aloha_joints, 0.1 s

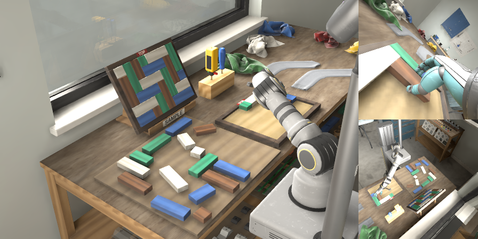R joints 18 66 -47 63 -1 28 61, 460 -505 38, 1 -25 -97, 1 -97 25, 41, tips 13 12 105, 18 65 105, 4 65 105. Torso joints 481. Base. Camera -294 1040 959, 55 -65 -52, -78 -63 -3
[0.320, 1.159, -0.825, 1.094, -0.009, 0.491, 1.063, 0.51, 0.013, 0.012, 0.105, 0.018, 0.065, 0.105, 0.004, 0.065, 0.105, 0.481, 0.000, 0.000, 0.000]

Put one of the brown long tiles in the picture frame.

[0.352, 1.173, -0.814, 1.049, -0.005, 0.504, 1.050, 0.62, 0.013, 0.007, 0.105, 0.018, 0.071, 0.105, 0.004, 0.070, 0.105, 0.481, 0.000, 0.000, 0.000]
